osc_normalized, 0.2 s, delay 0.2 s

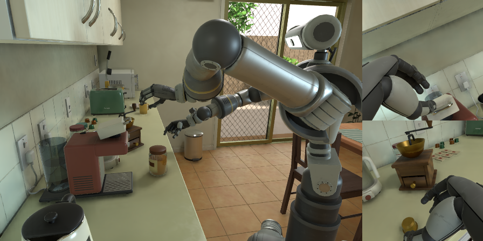R 687 -105 950, 23 75 -62, 96 -29 0, 33, tips 13 8 105, 13 70 105, 5 37 63, -9 34 55, -18 33 50. L 619 192 1181, 72 3 -69, -61 -44 -66, 20, tips 13 -23 104, 18 -56 105, 3 -55 105, -10 -56 102, -23 -58 92. Camera 172 880 1371, 40 -87 -30, -91 -42 1

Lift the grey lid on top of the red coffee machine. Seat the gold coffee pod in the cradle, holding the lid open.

[0.033, 0.033, -0.054, 0.000, 0.000, 0.000, 0.31, 0.000, 0.026, 0.000, 0.000, -0.026, 0.000, 0.000, 0.000, -0.007, 0.000, 0.000, 0.000, 0.000, 0.000, 0.000, 0.078, 0.046, -0.087, 0.021, -0.039, 0.001, 0.52, 0.000, 0.000, 0.000, 0.000, 0.000, 0.000, 0.000, 0.000, 0.000, 0.000, 0.000, 0.000, 0.000, 0.000, 0.000]
